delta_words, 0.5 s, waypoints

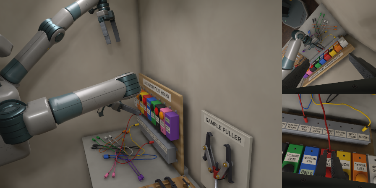R -53 490 1292, 81 52 28, -32 0 95, 13. L -162 86 1395, 22 97 -7, 28 0 96, 128. Base. Camera 1572, -2 28 96, 100 6 0

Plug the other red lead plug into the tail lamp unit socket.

R right 8 down 1 away 1 tipaway 2 tipright 4 close 13 L right 0 ccw 1 B500500500
